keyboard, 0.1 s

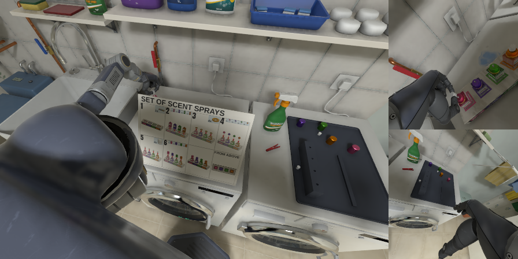R 462 419 -48, 0 100 0, 63 0 78, 96, tips 15 -12 123, 21 106 124, 4 106 125, -13 107 122, -28 104 102. L -206 564 676, 0 100 0, -61 0 -79, 2, tips 18 -34 106, 18 -57 108, 7 -45 62, -10 -43 56, -22 -41 51. Base. Head 39 52. Camera 674, 0 79 62, 100 0 0

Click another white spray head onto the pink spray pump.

L> d1 f2 x2
